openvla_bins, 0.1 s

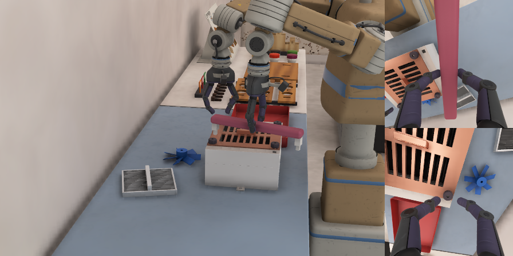R 91 -61 1979, 0 94 35, -100 2 -4, 33, tips 0 -25 146, 0 25 147. L 177 -8 1673, 0 94 35, -46 31 -83, 29, tips 0 24 146, 0 -22 146. Base. Camera 1576, 0 -94 -35

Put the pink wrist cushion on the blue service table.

128 128 128 128 128 128 67 128 128 128 128 128 128 125 141 125 128 112 122 29 128 128 128 128 128 128 128 128 128
